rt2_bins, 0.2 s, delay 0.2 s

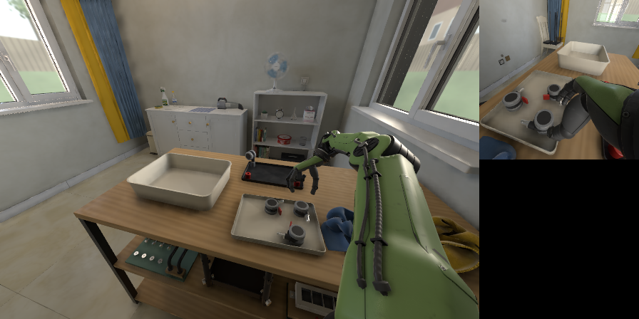R 391 -531 848, -34 35 -88, 73 69 -1, 58, tips 15 10 124, 24 83 125, 6 84 125, -10 40 66. Base. Head -35 28. Camera 125 -52 1240, 73 -51 -47, -57 -82 0

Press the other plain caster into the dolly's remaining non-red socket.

0 126 130 126 130 130 128 99 128 128 128 128 128 128 128 128 128 128 128 128 128 128 128 128 128
